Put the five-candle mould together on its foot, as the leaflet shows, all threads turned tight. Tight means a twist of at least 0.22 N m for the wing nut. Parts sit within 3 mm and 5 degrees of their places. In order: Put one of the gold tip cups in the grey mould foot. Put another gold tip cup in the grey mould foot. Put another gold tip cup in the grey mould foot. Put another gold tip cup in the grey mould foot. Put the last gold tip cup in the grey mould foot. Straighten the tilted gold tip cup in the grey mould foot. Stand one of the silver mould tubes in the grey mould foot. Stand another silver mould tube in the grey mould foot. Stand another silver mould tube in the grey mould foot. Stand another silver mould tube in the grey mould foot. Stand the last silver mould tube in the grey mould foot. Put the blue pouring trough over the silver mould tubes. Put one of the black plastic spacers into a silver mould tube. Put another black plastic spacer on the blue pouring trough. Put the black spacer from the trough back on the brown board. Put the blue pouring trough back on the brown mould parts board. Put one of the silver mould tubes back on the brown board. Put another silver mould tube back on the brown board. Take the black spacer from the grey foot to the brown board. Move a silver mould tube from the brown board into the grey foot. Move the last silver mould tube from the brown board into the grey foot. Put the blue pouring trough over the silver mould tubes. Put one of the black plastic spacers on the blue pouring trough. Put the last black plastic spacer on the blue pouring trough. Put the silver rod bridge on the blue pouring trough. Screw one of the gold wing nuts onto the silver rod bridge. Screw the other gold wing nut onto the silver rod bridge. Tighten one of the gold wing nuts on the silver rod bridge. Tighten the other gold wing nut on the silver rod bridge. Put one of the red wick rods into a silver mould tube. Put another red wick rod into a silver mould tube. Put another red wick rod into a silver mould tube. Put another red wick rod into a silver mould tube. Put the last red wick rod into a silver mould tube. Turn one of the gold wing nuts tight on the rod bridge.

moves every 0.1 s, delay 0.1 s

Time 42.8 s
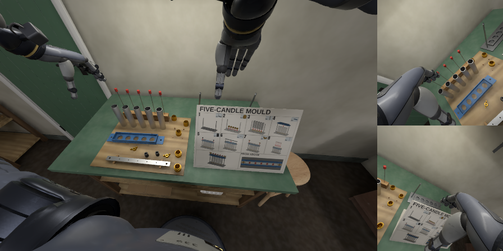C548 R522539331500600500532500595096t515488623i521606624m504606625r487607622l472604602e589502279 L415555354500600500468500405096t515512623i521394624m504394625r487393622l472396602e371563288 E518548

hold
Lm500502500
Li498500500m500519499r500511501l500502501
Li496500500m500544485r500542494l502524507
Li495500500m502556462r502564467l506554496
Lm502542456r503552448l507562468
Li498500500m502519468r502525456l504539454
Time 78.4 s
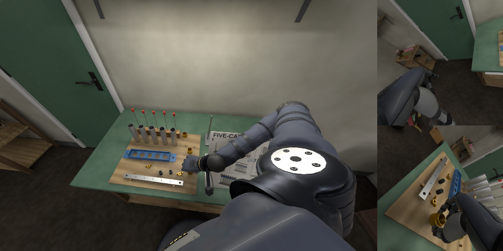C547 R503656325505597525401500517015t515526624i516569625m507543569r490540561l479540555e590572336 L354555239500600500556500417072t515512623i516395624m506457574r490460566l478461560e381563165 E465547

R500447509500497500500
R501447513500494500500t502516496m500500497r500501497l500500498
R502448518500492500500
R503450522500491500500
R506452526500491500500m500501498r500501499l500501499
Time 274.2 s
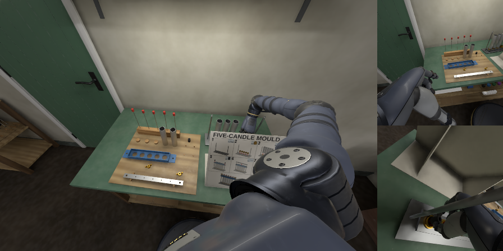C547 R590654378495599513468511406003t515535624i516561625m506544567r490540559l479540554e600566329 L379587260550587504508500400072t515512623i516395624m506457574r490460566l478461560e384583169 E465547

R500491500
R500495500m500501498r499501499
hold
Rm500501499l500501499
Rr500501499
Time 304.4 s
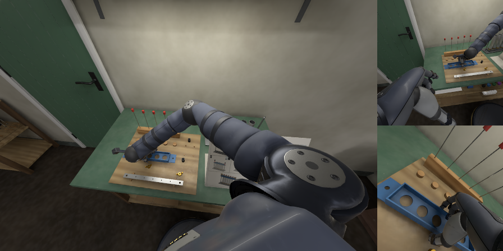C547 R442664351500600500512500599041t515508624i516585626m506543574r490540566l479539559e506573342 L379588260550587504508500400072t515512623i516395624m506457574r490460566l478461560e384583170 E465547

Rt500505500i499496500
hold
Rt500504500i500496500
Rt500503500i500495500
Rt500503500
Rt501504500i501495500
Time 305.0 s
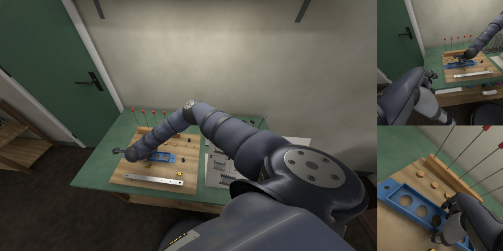C547 R442663351500600500512500599033t515514624i514580626m506543574r490540566l479539559e506573342 L379588260550587504508500400072t515512623i516395624m506457574r490460566l478461560e384583170 E465547

Rt501516498i502484498m500500498r500500498l500500498
Rt502528494i503472493m500500497r500500497
Rt502531493i503469492m500500497l501500497
R500498500t502533492i504467491m500500497r500500497
R501490500m500500497r500500497l501501498
R504480502t503533491m500500497l501501498e505485507
R514471507m500500497r500500497l500500498e514477513
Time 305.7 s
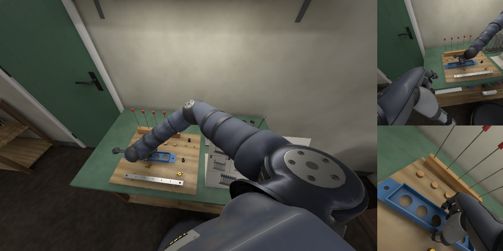C547 R443662351500600500512500599030t515515625i515578626m506544570r490540562l479540556e507573342 L380588260550587504508500400072t515512623i516395624m506457574r490460566l478461560e385583170 E465547

R525465511m500500497l500500498e527473518
R535464515499499500500e539472520
R540465516m500500497r500501497l500501498e544472518
R543467516500499500500e545474514
R543468514e548474511
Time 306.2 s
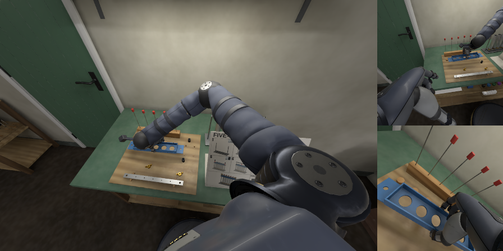C547 R456645356500600499511501599030t515516624i516578626m506544565r490540559l479540553e522559351 L379588260550587504508500400072t515512623i516395624m506457574r490460566l478461560e384583170 E465547

R544468513500499499500m500501499r499501499l500501499e550477507
R545469512e553477503
R545469513500499500500e552479498
R546472511m500501499r500502499e554484494
R546471510e558485490
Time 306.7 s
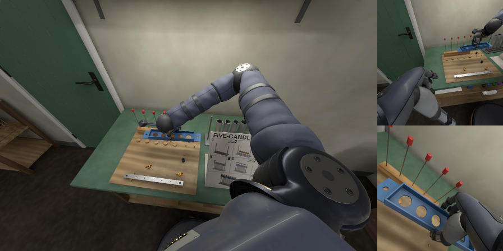C547 R480629364500600500509500600030t515516624i516578626m506544563r490542557l478542551e550547354 L379588260550587504508500400072t515512623i516395624m506457574r490460566l478461560e384583170 E465547

R547471510500499499500e558487485
R548474509e559493480
R548475509500499500500e560498474
R549475509500499500500e558503469
R550476509
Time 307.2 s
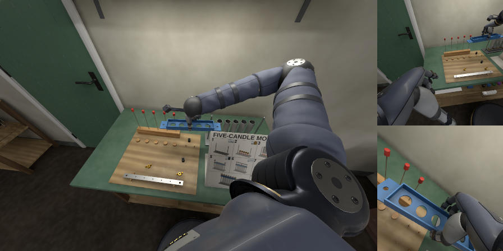C547 R505615369500600500507500600031t515516624i516578626m506545562r490543556l478542551e581542344 L379588260550587504508500400072t515512623i516395624m506457574r490460566l478461560e384583170 E465547

R551478509500499499500
R551481509
R551483509
R552485509
R553487510e528527456
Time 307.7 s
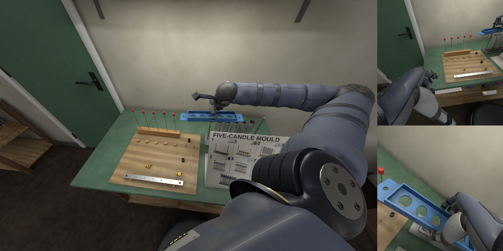C547 R532605373500600499506501600031t515516624i516578626m506545562r490543556l478542551e608551322 L379588260550587504508500400072t515512623i516395624m506457574r490460566l478461560e384584170 E465547

R553491511e522529458
R552495512
R549500511
R539505509
R526508507
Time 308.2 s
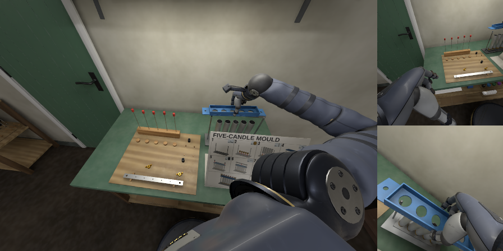C547 R560602379500600499506501600031t515516624i516578626m506545562r490543556l478542551e619564301 L379588260550587504508500400072t515512623i516395624m506457574r490460566l478461560e384584170 E465547

R514513504
R505515501
R501510500
hold
R500499499
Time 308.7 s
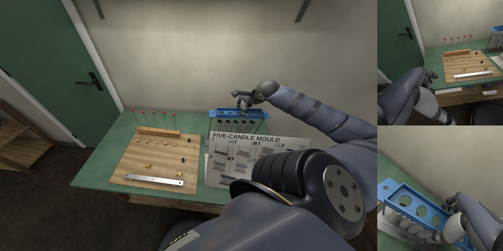C547 R568608381500600499506501600031t515516624i516578626m506545562r490543556l478542551e620566296 L379588260550587504508500400072t515512623i516395624m506457574r490460566l478461560e384584169 E465547

hold
hold
Rt504533491
hold
hold
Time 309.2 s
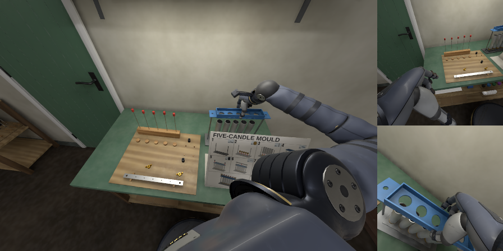C547 R568608381500600499506501600031t515516624i516578626m506545562r490543556l478542551e620566296 L379588260550587504508500400072t515512623i516395624m506457574r490460566l478461560e384584169 E465547

R499500499
hold
R499501499e500504499
R500501499
R500502499
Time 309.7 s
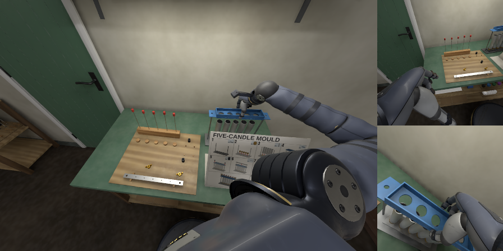C547 R568609381500600499506501600031t516516625i516578626m506545562r490543556l478542551e620566296 L379588260550587504508500400072t515512623i516395624m506457574r490460566l478461560e384584170 E465547

R500502499
R500503499
R500504500
R500505500
R500506500
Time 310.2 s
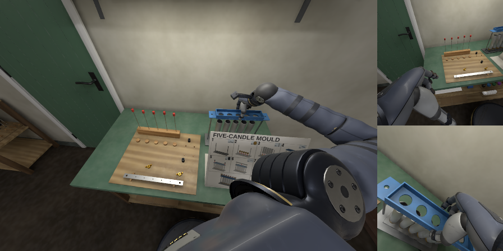C547 R568610381500600500506500600031t516516625i515578626m506545562r490543556l478542551e620567296 L379588260550587504508500400072t515512623i516395624m506457574r490460566l478461560e384584170 E465547

R500506500
R500506500
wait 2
R500502500
R500498500
R500495500
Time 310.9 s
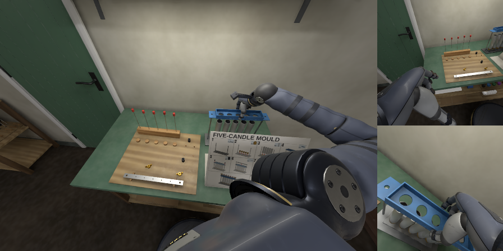C547 R568610381500600500506500600031t516516625i515578626m506545562r490543556l478542551e620566296 L379588260550587504508500400072t515512623i516395624m506457574r490460566l478461560e384584170 E465547

R500492500
R500492500499499500500
R499495500498498500500
hold
hold
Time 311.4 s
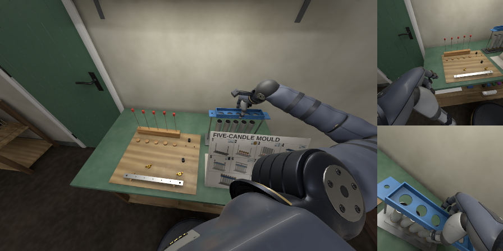C547 R568608381500600497504503600031t516516625i515578626m506545562r490543556l478542551e620566296 L379588260550587504508500400072t515512623i516395624m506457574r490460566l478461560e384584170 E465547

R501499500
hold
hold
Rt501533491
hold
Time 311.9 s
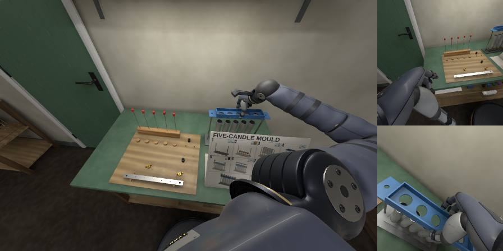C547 R568608381500600497504503600031t516516625i515578626m506545562r490543556l478542551e620566296 L379588260550587504508500400072t515512623i516395624m506457574r490460566l478461560e384584170 E465547

hold
R501501499
R501503499
R501503499
R500503500
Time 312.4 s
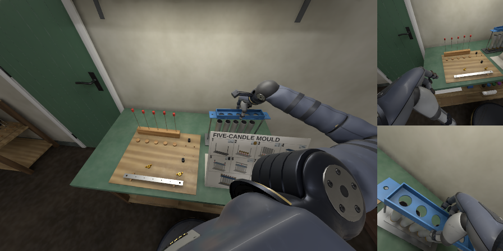C547 R568609380500600497504503600031t515516624i515578626m506545562r490543556l478542551e620566296 L379588260550587504508500400072t515512623i516395624m506457574r490460566l478461560e384584170 E465547

R500503500
R500503500
R500505499
R500506499
R500506500
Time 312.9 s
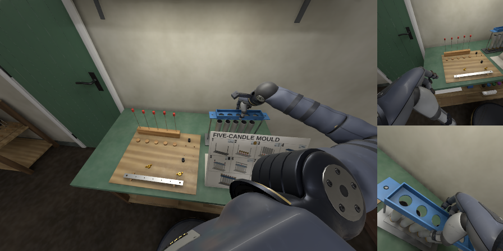C547 R568610381500600498504502600031t515516624i515578626m506545562r490543556l478542551e620566296 L379588260550587504508500400072t515512623i516395624m506457574r490460566l478461560e384584170 E465547

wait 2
R500502500
R500498500e500505499
R500495500e500505499
R500492499e500501500
R499492499500501500500
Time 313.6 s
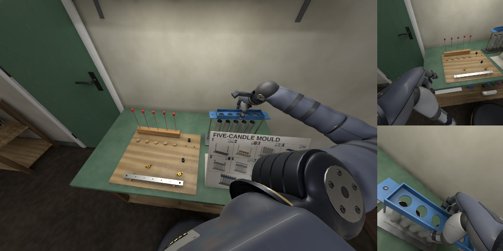C547 R568609380500600497504503600031t515516624i515578626m506545562r490543556l478542551e620567296 L379588260550587504508500400072t515512623i516395624m506457574r490460566l478461560e384583169 E465547

R498495499t504533491
R498498500500501500500
hold
hold
hold
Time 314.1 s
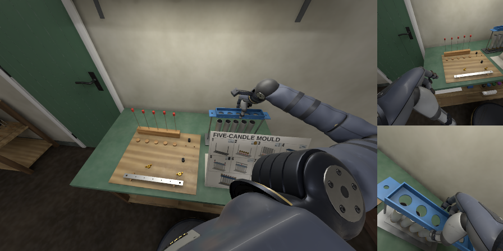C547 R568608380500600497506503600031t516516625i516578626m506545562r490543556l478542551e620566296 L379587260550587504508500400072t515512623i516395624m506457574r490460566l478461560e384583169 E465547

hold
hold
hold
R500501499
R500502499500499500500
hold
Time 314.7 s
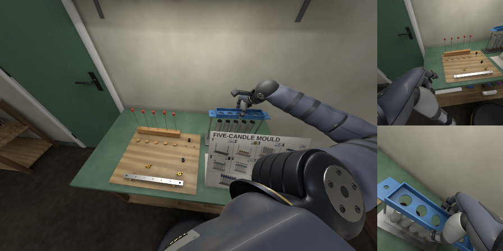C547 R568608380500600497506503600031t516516625i516578626m506545562r490543556l478542551e620566296 L379588260550587504508500400072t515512623i516395624m506457574r490460566l478461560e384583169 E465547

R501501500
R500503500
R500504499
R500503499
R500503499
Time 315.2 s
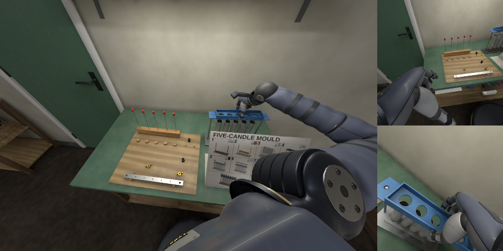C547 R568610380500600497505503600031t516516625i516578626m506545562r490543556l478542551e620566296 L379588260550587504508500400072t515512623i516395624m506457574r490460566l478461560e384583169 E465547

R500503500
hold
hold
hold
hold
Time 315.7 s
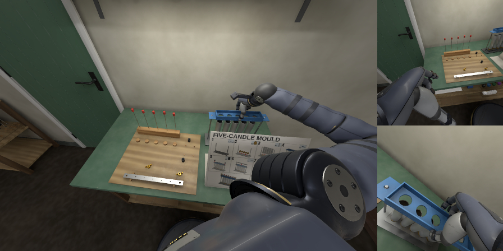C547 R568612380500600497505503600031t516516625i516578626m506545562r490543556l478542551e620566296 L379588260550587504508500400072t515512623i516395624m506457574r490460566l478461560e384583169 E465547

hold
R499498499
hold
R500499499
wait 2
R500504499
R500509499
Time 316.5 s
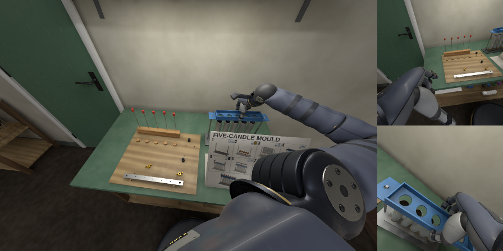C547 R568612380500600497505503600031t516516625i516578626m506545562r490543556l478542551e620566296 L379588260550587504508500400072t515512623i516395624m506457574r490460566l478461560e384583169 E465547

R500513499500500500500
R500518499
R501523500t502532491
R500519501e500504499
R500508499e499503500
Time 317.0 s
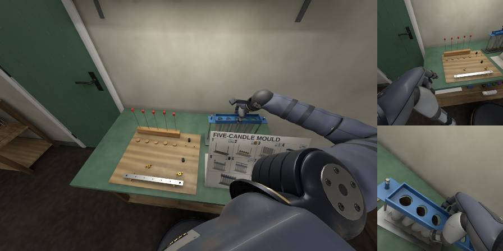C547 R568619380500600497505503600030t516517624i515579626m506545562r490543556l478542551e620565295 L379588260550587504508500400072t515512623i516395624m506457574r490460566l478461560e384583169 E465547

R499503498
hold
hold
hold
hold
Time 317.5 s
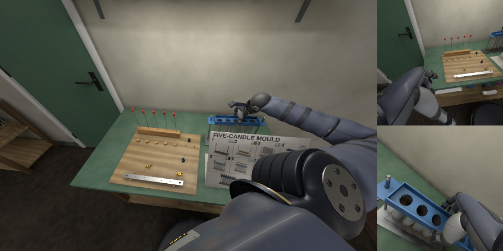C547 R568621380500600497505503600030t515517624i515579626m506545562r490543556l478542551e620566296 L379588260550587504508500400072t515512623i516395624m506457574r490460566l478461560e384584169 E465547

R500499499t502524495i503474494
Rt501508499i501491499
Rt500499500i500501500
Rt500498500i500502500
Rt500497500i500503500
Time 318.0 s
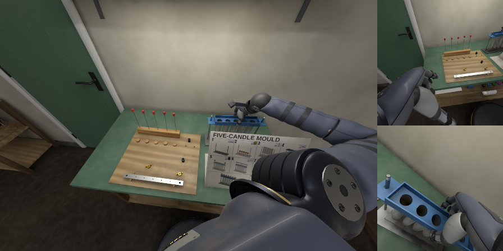C547 R568622380500600497505503600033t516515624i516581626m506545562r490543556l478542551e620566296 L379588260550587504508500400072t515512623i516395624m506457574r490460566l478461560e384584170 E465547

Rt500496500i500504500
Rt500492500i500507500m500499505r500498503l501498502
Rt499495500i499504500m500498507r500499503l500499503
R500500500i499500500m500499508r500498507l501498506
R500495500m500500506r500499504l500499505
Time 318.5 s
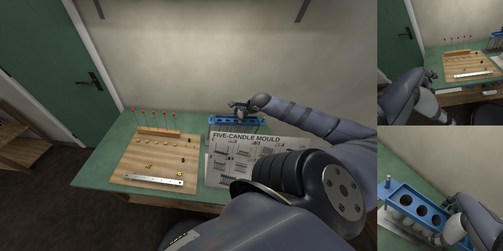C547 R568621380500600497505503600043t515508624i515587626m506544568r490542559l478540554e620566296 L379588260550587504508500400072t515512623i516395624m506457574r490460566l478461560e384584170 E465547

R500488500m500500505r500500502l500500503
R500480499t500501500r500500502l500500502
R500477499
R500485500
Rr500500502l500500501
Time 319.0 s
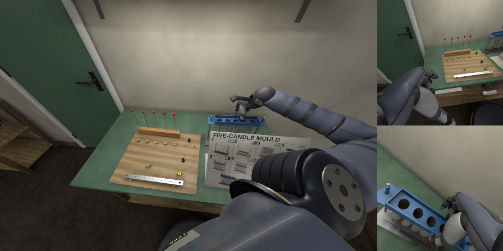C547 R568613380500600498505502600041t515508624i515585626m506543574r490541564l478539558e620566296 L379588260550587504508500400072t515512623i516395624m506457574r490460566l478461560e384584170 E465547

R500499501
hold
Rr500499501
hold
R500496500t500508500i500494500
R498489500t500511500i500490500
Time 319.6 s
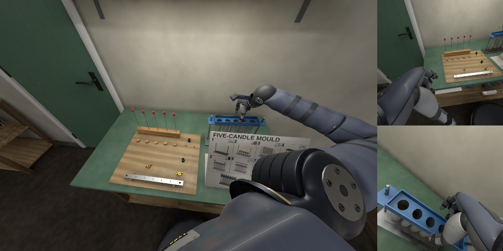C547 R568613380500600497505503600041t515508624i515585626m506543574r490540566l478539559e620565296 L379588260550587504508500400072t515512623i516395624m506457574r490460566l478461560e384584170 E465547

R491486499t500511500i500490500e498501506
R480489499t500510500i500488500
R467495500500502499500t500509500i500493500
R455501502499504498500t500503500i500493500
R449506504499506496500t500503500
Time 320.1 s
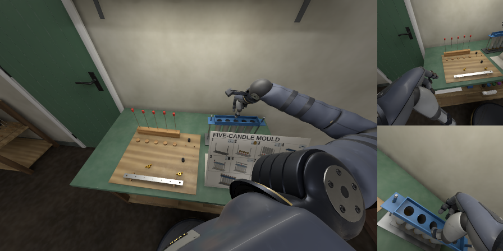C547 R560607380500600498506502600019t515523625i515571626m506543574r490540566l478539559e618563303 L379587260550587504508500400072t515512623i516395624m506457574r490460566l478461560e384583170 E465547

R447508505499508495500t501502499i501494499
R447510506499509495500t501507499i501491498m500500498r500500498l501500499
R447511505499509496500t500502500i500499500m500500501r500501500l501500500
R449515504499508496500m500500501r500500501
R450519503499508496500r500500501
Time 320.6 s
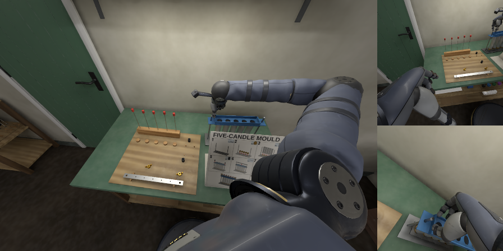C547 R533612383508600495520503598009t515529624i516563625m506543573r490540565l479539559e598546333 L379588260550587504508500400072t515512623i516395624m506457574r490460566l478461560e384583170 E465547

R454525501499508496500t500499500
R458532497499508495500
R465538495500508495500
R472543493500508496500
R479547492499508496500e453523511
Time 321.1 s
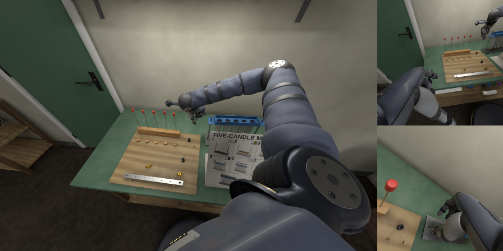C547 R510627383516598492535502594012t515527624i515566626m506543574r490540566l479539559e566545351 L380588260550587504508500400072t515512623i516395624m506457574r490460566l478461560e384583170 E465547

R484550492499509496500e458526506
R489551493500508496500e464529502
R493551495500506497500e470531499
R497545497500504498500e478527497
R499535498e485521497
